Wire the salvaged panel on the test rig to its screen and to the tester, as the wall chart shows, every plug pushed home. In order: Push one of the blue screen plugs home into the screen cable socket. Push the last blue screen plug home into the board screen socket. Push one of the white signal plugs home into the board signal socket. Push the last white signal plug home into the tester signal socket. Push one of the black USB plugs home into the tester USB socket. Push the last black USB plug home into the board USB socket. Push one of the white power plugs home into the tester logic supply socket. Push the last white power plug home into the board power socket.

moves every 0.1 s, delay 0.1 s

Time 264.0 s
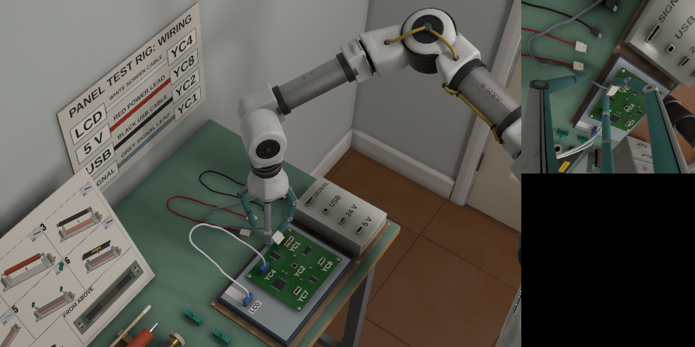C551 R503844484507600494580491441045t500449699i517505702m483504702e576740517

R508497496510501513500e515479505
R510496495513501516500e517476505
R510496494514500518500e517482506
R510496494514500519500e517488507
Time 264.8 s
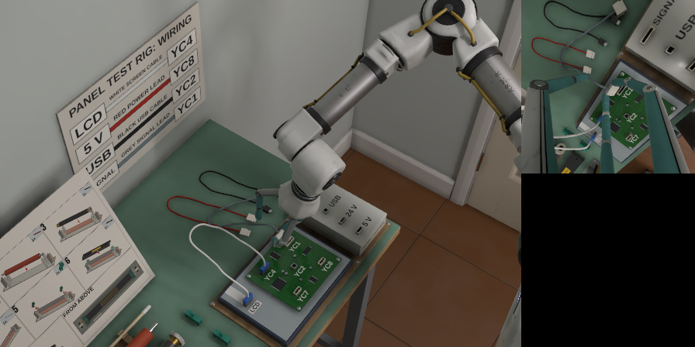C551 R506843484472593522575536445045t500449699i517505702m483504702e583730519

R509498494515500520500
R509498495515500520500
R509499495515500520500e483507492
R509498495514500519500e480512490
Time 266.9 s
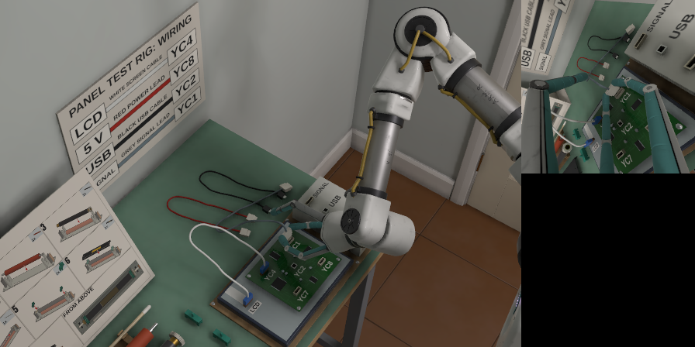C551 R510842483440564548552577463045t500449699i517505702m483504702e570736513

R501502497
R501502498
R501502499
hold
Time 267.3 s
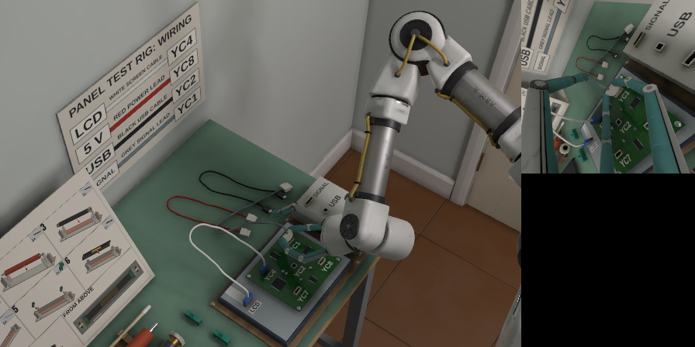C551 R511843482441564549553577463045t500449699i517505702m483504702e569737512

R501501499
hold
R501501498
hold
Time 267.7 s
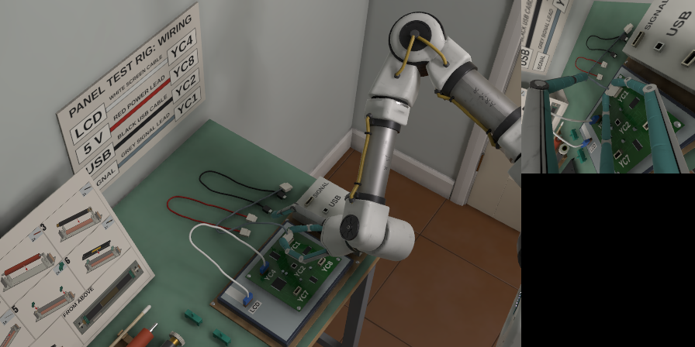C551 R511843482441564549553577463045t500449699i517505702m483504702e569737512

R500501497
hold
R501501498
hold
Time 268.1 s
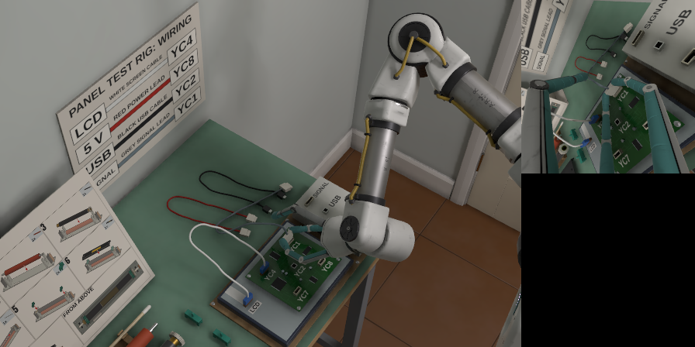C551 R511843482441564549552577463045t500449699i517504702m483503702e568738512

R502501498
R502501498
R502501498
R502501497
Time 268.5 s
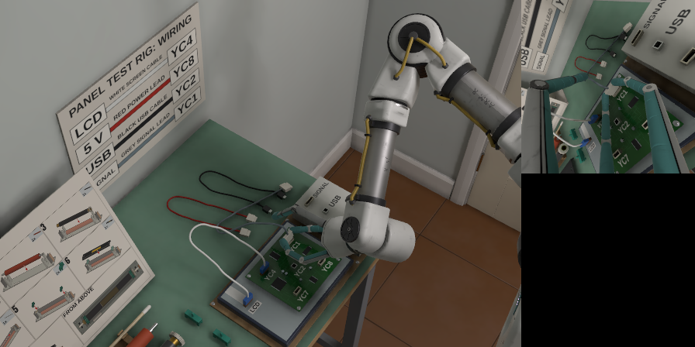C551 R511844482441564549552577463044t500449699i517503702m483502702e568738512

hold
R502501497
hold
R502501498
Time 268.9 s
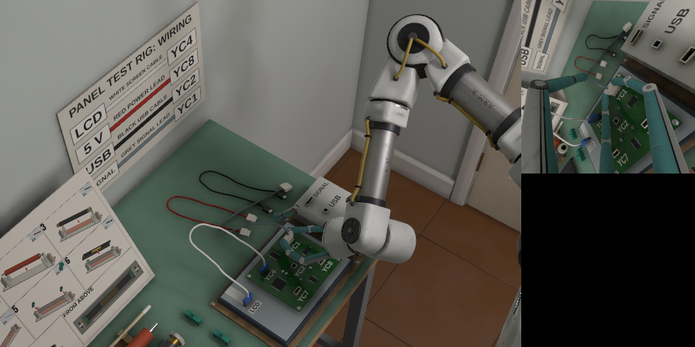C551 R511844482441564549552577463044t500449699i517503702m483502702e568739512

R502501498
hold
R502501498
hold
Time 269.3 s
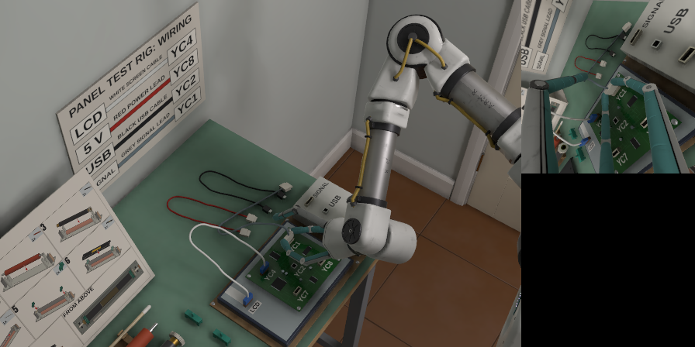C551 R512844482441564549552577463044t500449699i517502702m483502702e568739512

R502501497
hold
hold
hold
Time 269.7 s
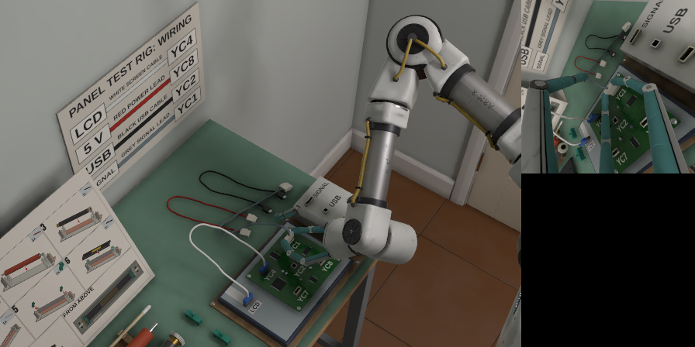C551 R512844481441564549552577463044t500449699i517502702m483502702e568739512

hold
hold
hold
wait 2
R500500500496500494500
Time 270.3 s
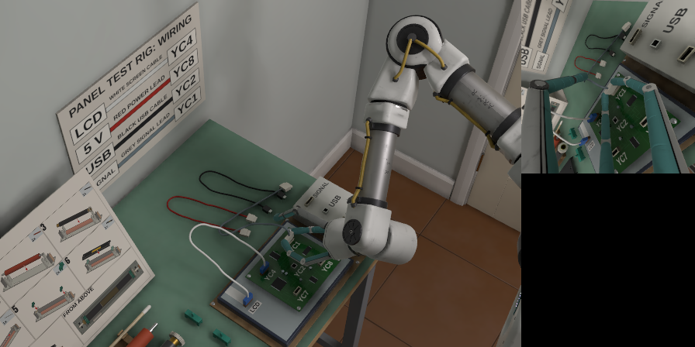C551 R512844481441564549552577463044t500449699i517502702m483502702e568739512

R499499501492500489500
R498497502489500485500e527477515
R498497502487500483500
R497497501487500482500
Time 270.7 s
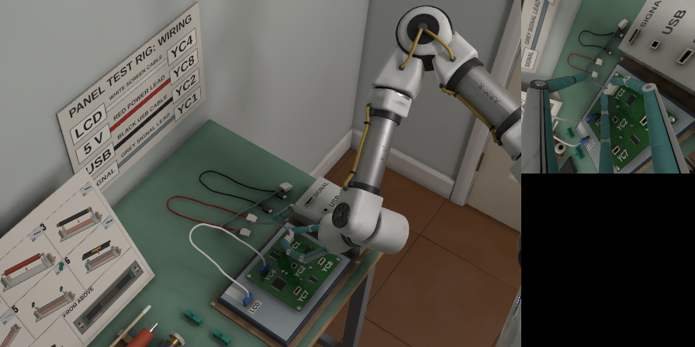C551 R512844482450575543561566457044t500449699i517502702m483500701e574733515

R496497501486500482500e527491514
R496497501486500482500e527502517
R496498501486500483500e524507516
R496498502486500483500
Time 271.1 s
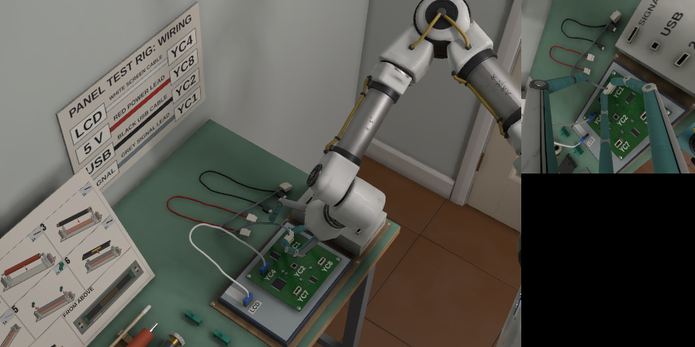C551 R511844482465588532572547448044t500449699i517502702m483500701e581731519

R496499502486500483500
R496499502486500483500
R496499502487500483500
R497500500490500488500
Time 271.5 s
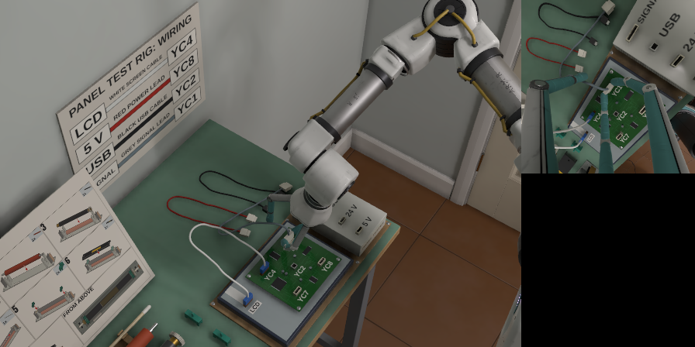C551 R511844482482597519578526443044t500449699i517502702m483500701e584733521

hold
hold
hold
hold
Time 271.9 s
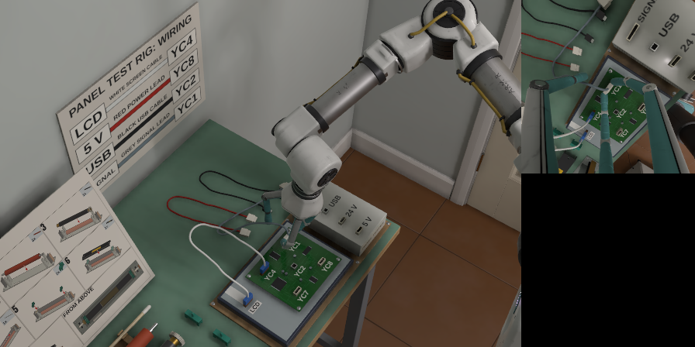C551 R511844482487598514579519442044t500449699i517502702m483500701e584735521

hold
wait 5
Ri477496492m523499492
Ri475496491m525499491
hold
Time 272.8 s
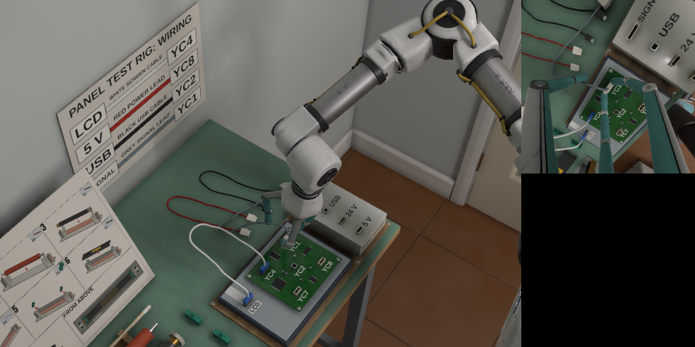C551 R511844482487598513579518442044t500449699i518501701m484499700e584735521

Rm523501493
hold
hold
hold
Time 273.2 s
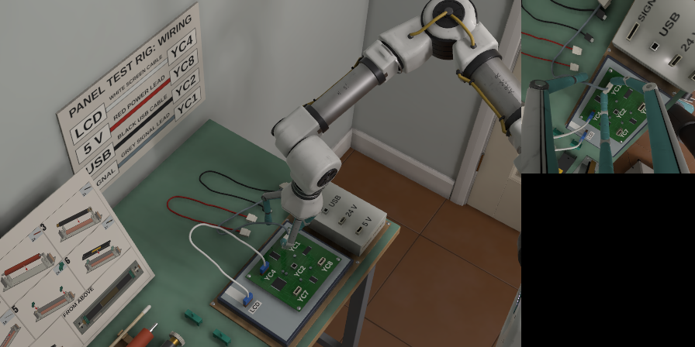C551 R511844482487598513579518442044t500449699i518501701m484499700e584735521

hold
hold
R502501497
R503502496
hold
R503502497
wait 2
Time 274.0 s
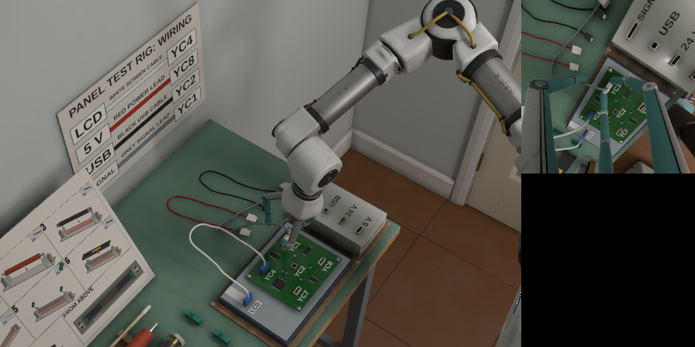C551 R511845482487598513579519442044t500449699i517499700m484498700e584735521

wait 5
R504503496503500504500
R506503495507500509500
R507504494511500513500
R507504494512499514500e496490496
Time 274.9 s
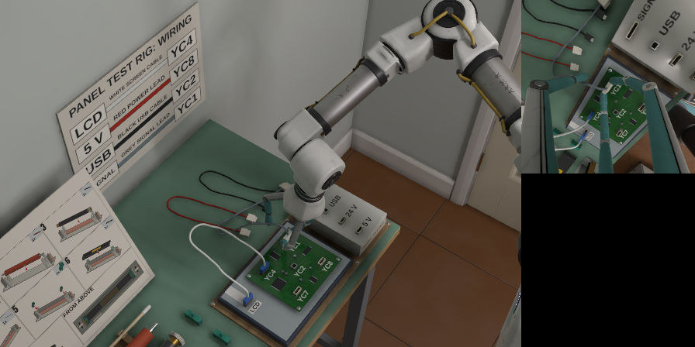C551 R511845482482597517578525443044t500449699i517499700m484498700e584734521

R505503495509499511500
hold
hold
hold
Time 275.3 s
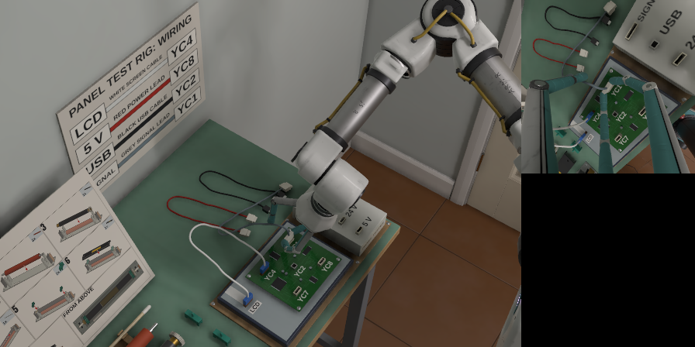C551 R512845481471592526575539446044t500449699i517499700m484498700e583732519

hold
hold
R503503499497500502500
R504504500495500504500
R504504500493500504500
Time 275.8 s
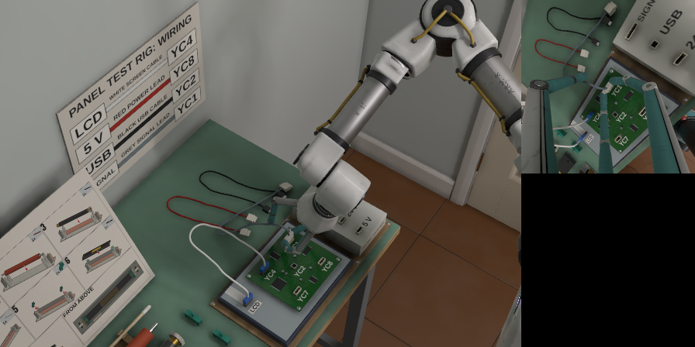C551 R512845481470592526574540446044t500449699i517499700m484498700e584732520

R504504500495500503500
R501504498500500499500
R500504496506500495500
R498503494510500492500
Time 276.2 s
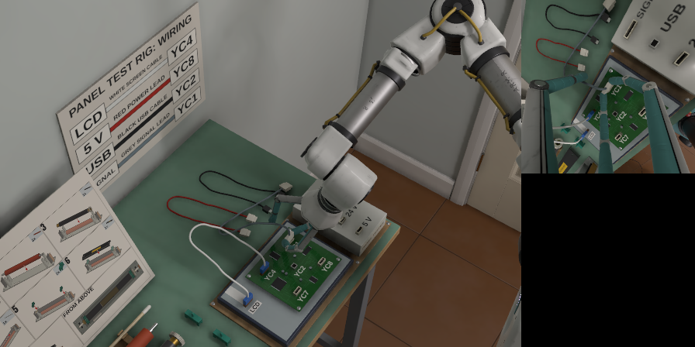C551 R512845482467592522573540444044t500449699i517498699m484497700e586733521

R498503493511500491500
R499503494509501493500
R500503496504501496500
R502503499498500501500
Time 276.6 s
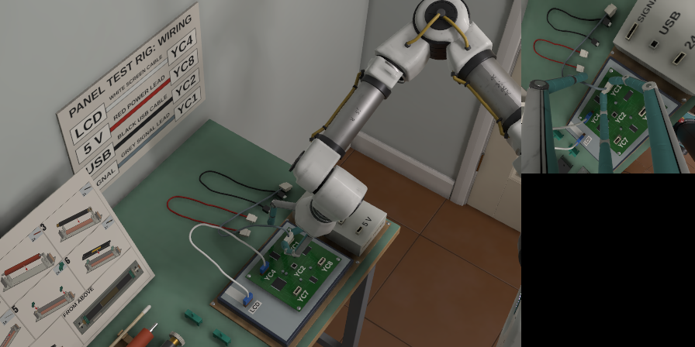C551 R512845481474591532576539448044t500449699i517497699m484497700e577731516

R504502502493500504500
Re522504515
R503502501495500503500
hold
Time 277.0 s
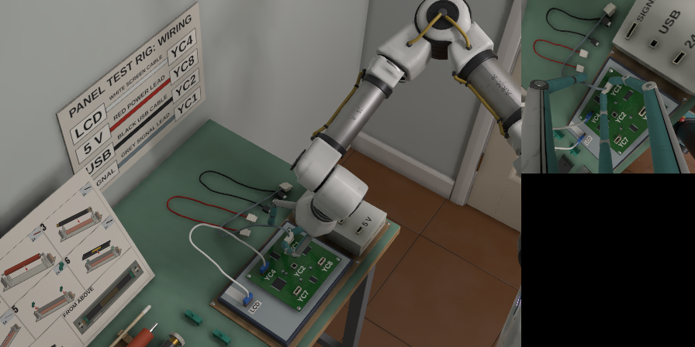C551 R512845481471592528575539446044t500449699i517498699m484497700e582732519

hold
hold
hold
hold
hold
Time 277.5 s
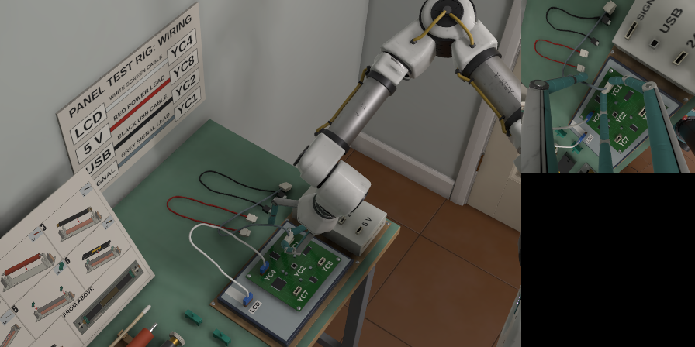C551 R512845481470592526574540446044t500449699i517497699m484498700e582732519

hold
hold
R501501499
R501500500
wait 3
Ri484504498m516504497
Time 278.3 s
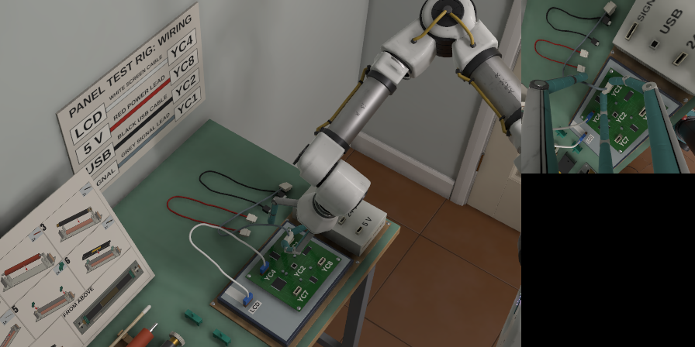C551 R512845482470592526574539446044t500449699i517498700m483498700e583732520

Ri477506496m523506496
Ri476505496
Ri476503495
Ri476501494m523503494
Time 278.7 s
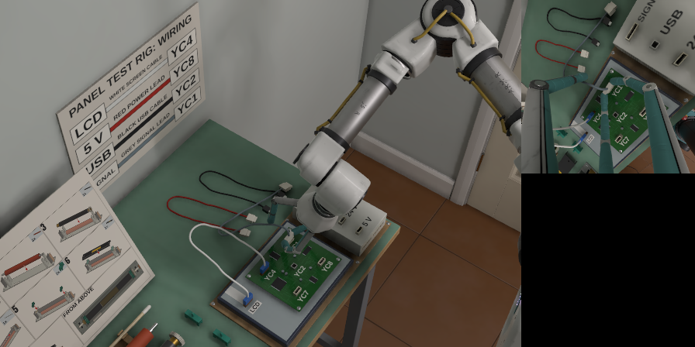C551 R511845482470592526574540446044t500449699i517501701m483500701e583732520

hold
hold
hold
hold
R500501499
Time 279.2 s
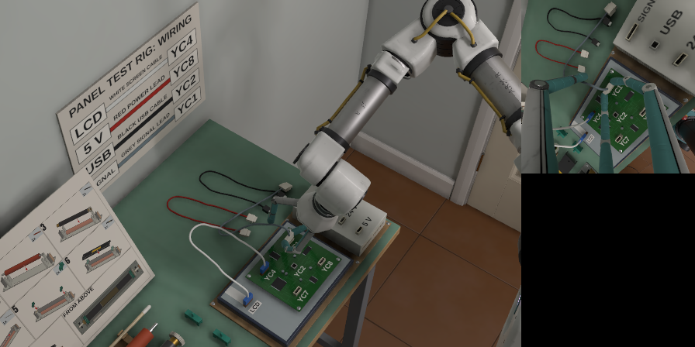C551 R511845482470592526574540446044t500449699i517501701m484500701e583732520

R499499500
hold
hold
hold
hold
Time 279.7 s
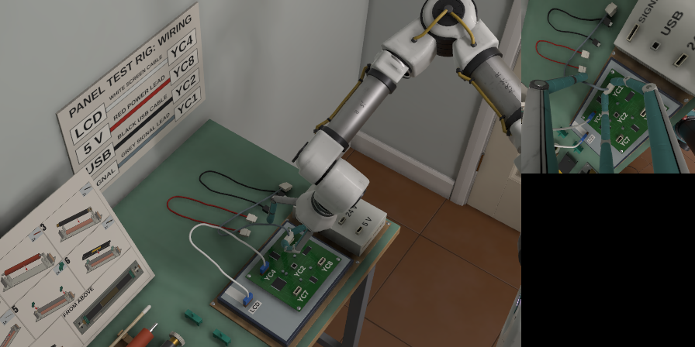C551 R511844482471592526574539446044t500449699i517502701m483501701e583732520

Ri487506496m513507497
Ri481509494m519511495
Ri477510492m523510493
Ri471507491m528507491
Ri466502489m534503489
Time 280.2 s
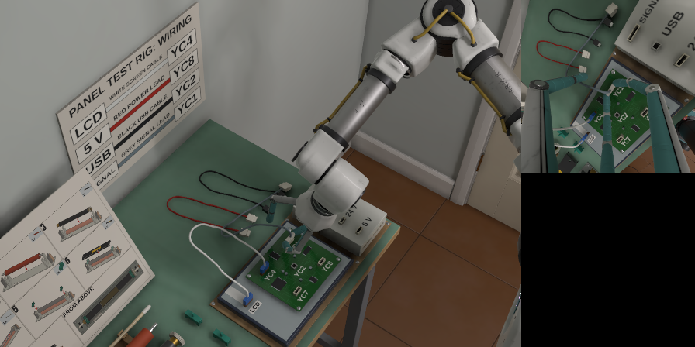C551 R511844482471592526574539446048t500449699i517511700m484510701e583732520

Ri468498490m533500489
hold
hold
hold
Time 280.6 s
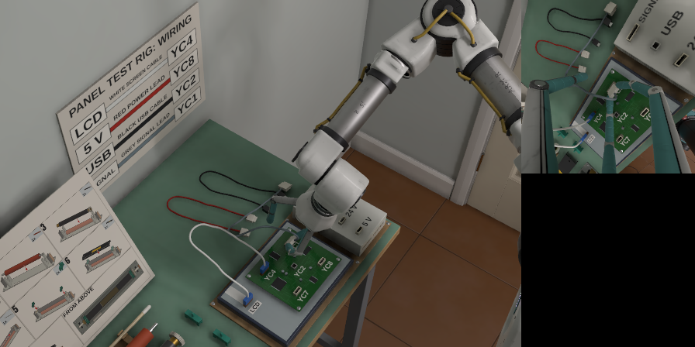C551 R511845482471592526574539446050t500449699i516515701m485514701e583732520

hold
hold
hold
hold
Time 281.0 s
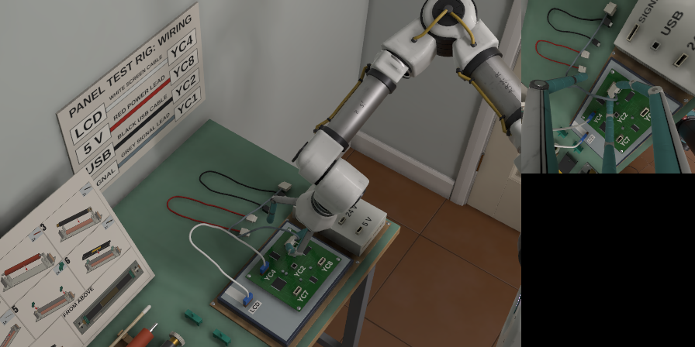C551 R511844482471592526574539446051t500449699i517515701m484514701e583732520

hold
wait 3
R499500500497500495500
R497500502493500491500
R495499503490500487500
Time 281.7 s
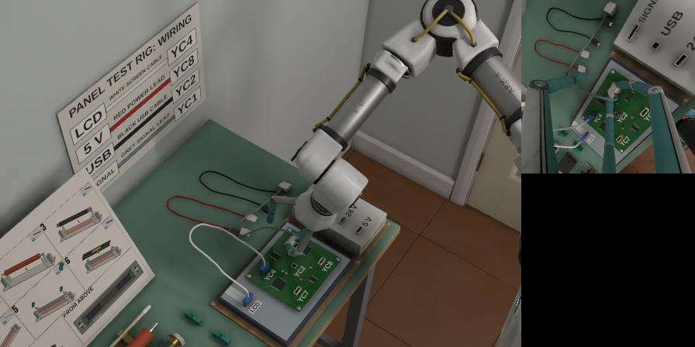C551 R511845482474593524576535445051t500449699i517515701m484514701e583732520

R495500504489500485500
R494500504488500485500
R494500504488500484500
R494501504488500485500
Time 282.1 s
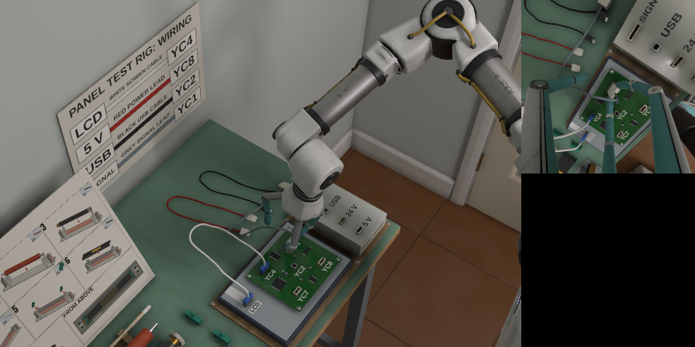C551 R510845483489599512580516442051t500449699i517515701m484514701e583735521

R495502503488500485500e491515498
R495502503488500486500
R495502503489500486500
R495503502490500487500
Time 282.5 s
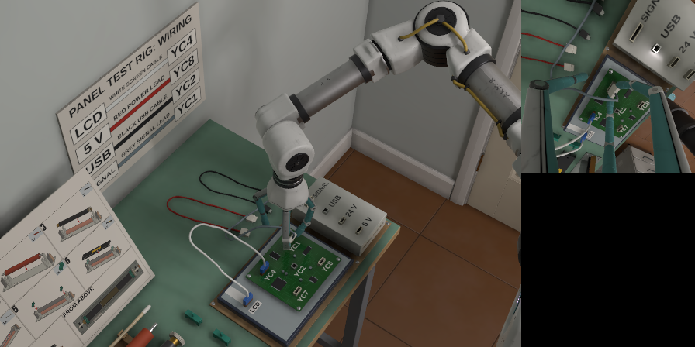C551 R509845483505600499581496441051t500449699i517515701m484514701e580740520

R496503502490500487500
R496504502491500488500
R497504502492500489500
R498503501494500492500
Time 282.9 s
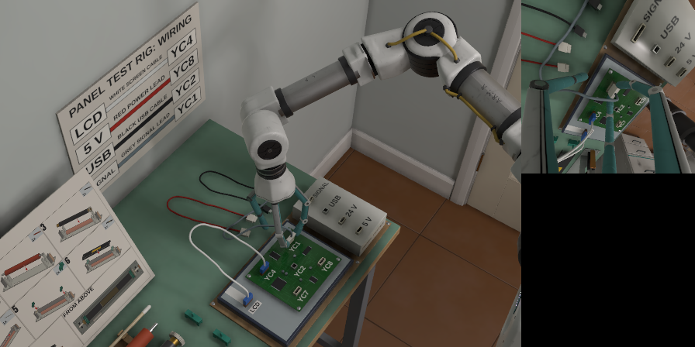C551 R509846484518598489579479442051t500449699i517515701m484514701e575745518

hold
hold
hold
hold
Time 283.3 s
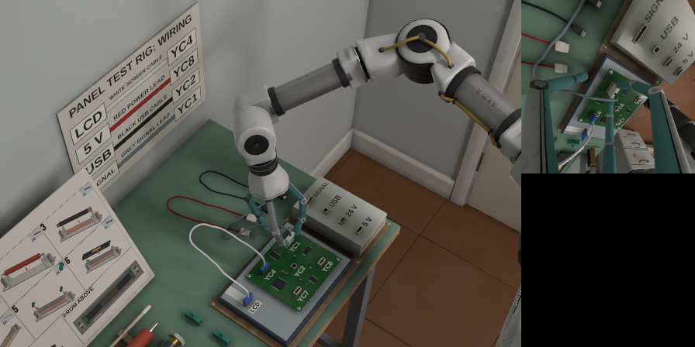C551 R508846484522597486578474443051t500449699i517515701m484514701e574746517

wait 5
R500502499499500499500
R499502499498500497500
hold
R499502499
hold
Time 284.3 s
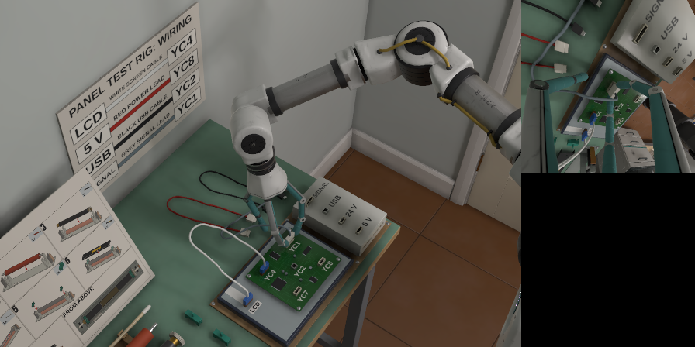C551 R508846484524596484577471443051t500449699i517516701m484514701e573747516

hold
hold
R502502500498500502500
R503503501495500504500
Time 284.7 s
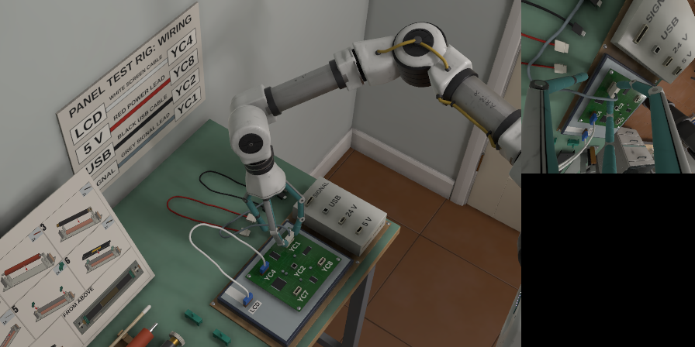C551 R508846484525596484577471443051t500449699i517516701m484514701e573748516

R503503501494500505500
R503504501
R501504499501500500500
R500504497506500496500
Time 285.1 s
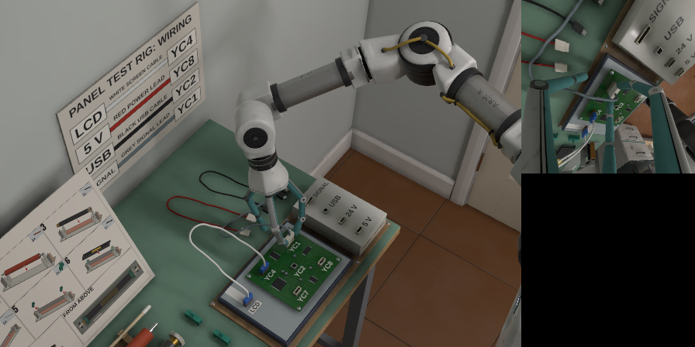C551 R508846485520596479578471445052t500449699i516517701m484515701e576749519

R499504495510500493500
R498504494512500492500
hold
hold
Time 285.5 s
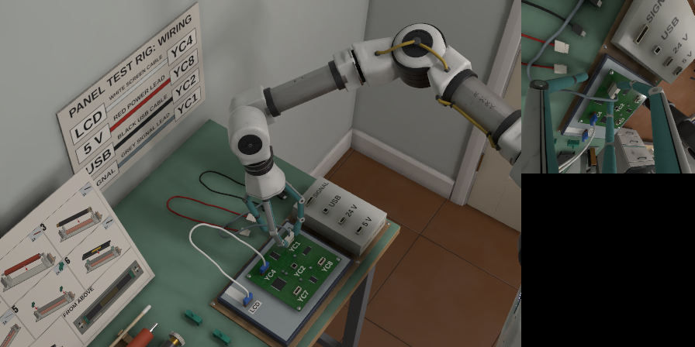C551 R508847484527595487576471442052t500449699i517517701m484515701e569747514

R502502499499500501500
R503502501494500505500
hold
R503502501
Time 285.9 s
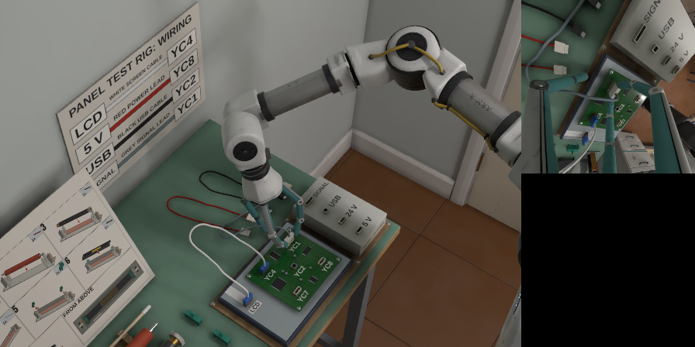C551 R508847484527595486576471443052t500449699i517517701m484515701e571748515

hold
hold
hold
hold
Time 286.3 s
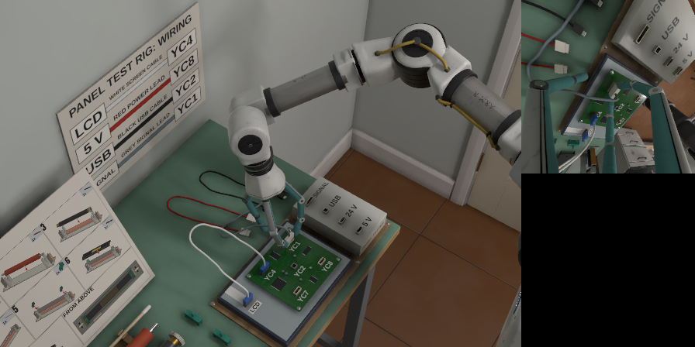C551 R508847484525596484577471443052t500449699i517517701m484515701e572748516

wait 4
R502502499
R502501498
hold
hold
R502501499i498490498m502492498
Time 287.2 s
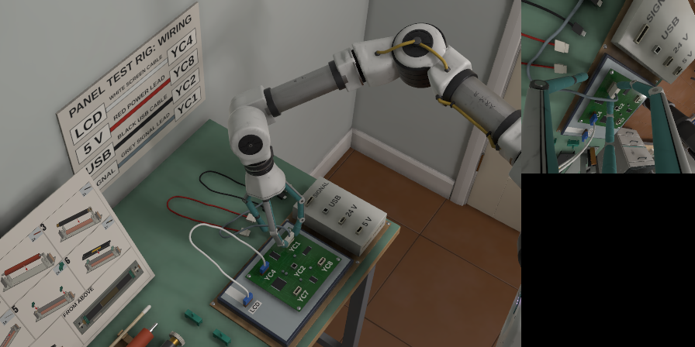C551 R508846484525596484577471443052t500449699i517517701m484514701e572748516

Ri497483496m502487497
R502501499i495478494m503484495
Ri492482494m506488496
Ri490494496m509496497
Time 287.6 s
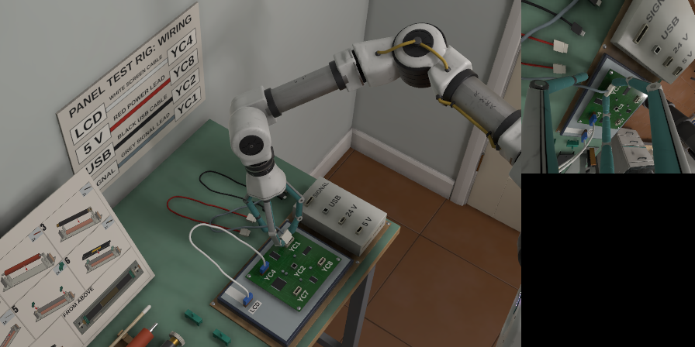C551 R508847484525596484577471443046t500449699i518498697m482501698e573748516

Ri488509500m511507500
hold
hold
Ri497515502m504510501
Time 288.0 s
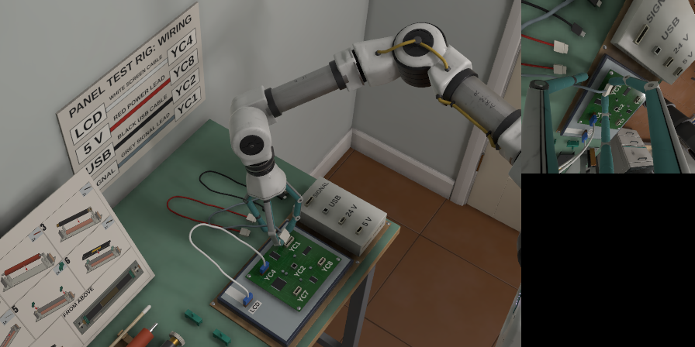C551 R508847484524596484577471443045t500449699i517502699m483504699e573748516

Ri495520501m506514501
Ri494521500m508516501
Ri491513498m510509499
Ri489495496m511497497
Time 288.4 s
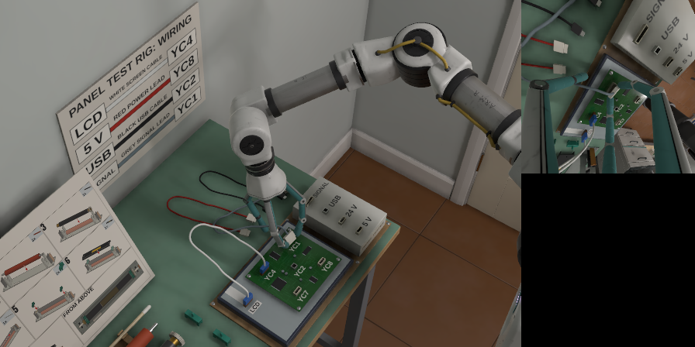C551 R509847484525596484577471443059t500449699i518525701m483520702e573748516

Ri488487496m512485494
hold
hold
hold
